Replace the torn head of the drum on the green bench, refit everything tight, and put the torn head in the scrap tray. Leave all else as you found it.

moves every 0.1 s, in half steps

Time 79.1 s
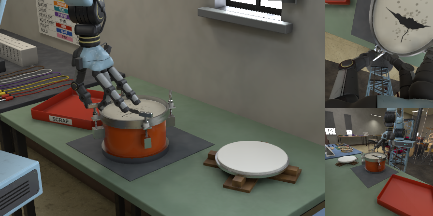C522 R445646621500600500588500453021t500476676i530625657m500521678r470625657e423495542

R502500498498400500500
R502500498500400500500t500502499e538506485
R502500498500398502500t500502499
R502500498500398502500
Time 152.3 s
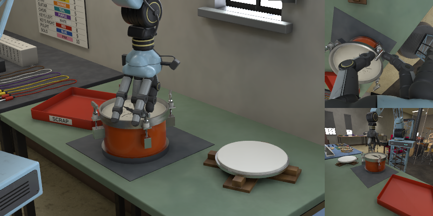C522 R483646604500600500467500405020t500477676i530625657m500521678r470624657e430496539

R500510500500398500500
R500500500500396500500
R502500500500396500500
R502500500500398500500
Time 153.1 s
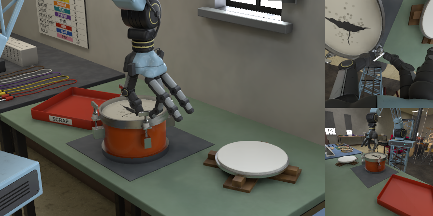C522 R483646604500600500589500455021t500477676i530625657m500521678r470624657e439497532

R502500500500398500500
R500500500500398500500
R500500500500398502500m500500501e534508473
R500500498500398502500
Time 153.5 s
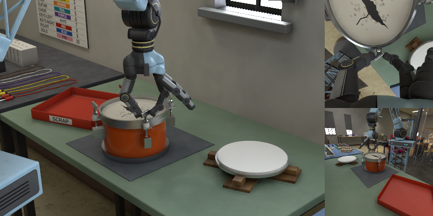C522 R483646604500600500597500524020t500477676i530625657m500520678r470624657e445499528

R502500500500398500500
R500500500500396500500e536510473
R500500500500398500500
R502500498500402500500
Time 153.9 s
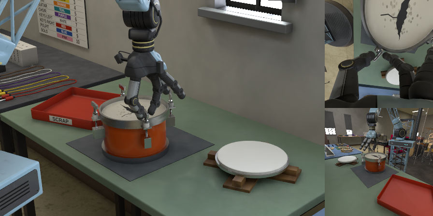C522 R483646604500600500564500577020t500477676i530625657m500520679r470624657e452501522

R500490500500458500500
R498474500500528500500
R497458507500548500500e469482500
R493452516
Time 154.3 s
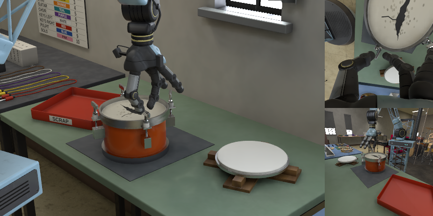C522 R483641605500600500562500578020t500477676i530625657m500520679r470624657e450499521

R486460543500494500500
R471474576500480500500
R460490601498474500500
R460498605498474500500
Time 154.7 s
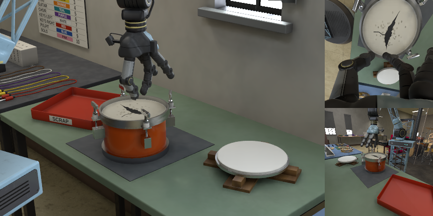C522 R478636617500600500554500584020t500477676i530625657m500520679r470624657e450501526

R468502589500476500500
R474502568502482500500
R485500539502490500500e514518520
Re509510504
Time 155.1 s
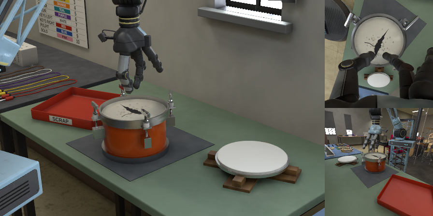C522 R473636632500600500542500591020t500477676i530625657m500520679r470624657e453506535

hold
hold
hold
Rt500497501m500503500
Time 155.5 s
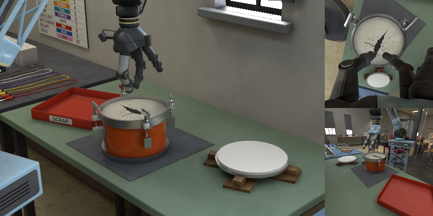C522 R473636632500600500542500591020t500477676i530625657m500520679r470624657e454506535

Rt500477505i500498501m500523504r500499501
Rt500442502i500496503m500558501r500497502
Rt500421489i500495503m500582488r500496502
R500500500t500425478i500496502m500569482
